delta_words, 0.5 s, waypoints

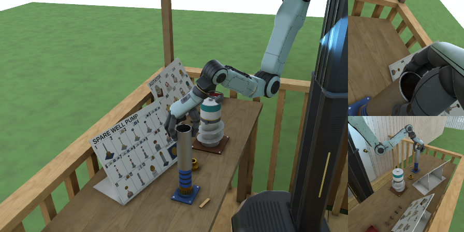R 7 696 1068, 0 100 0, -99 0 -17, 50, tips 19 21 149, 31 91 150, 8 91 150, -13 51 68. Base. Camera 994, -2 50 87, 100 4 0

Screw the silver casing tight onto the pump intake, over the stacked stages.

R down 51 near 1 ccw 20 close 14t503536490i498481496m500481494r500499500 B500500500
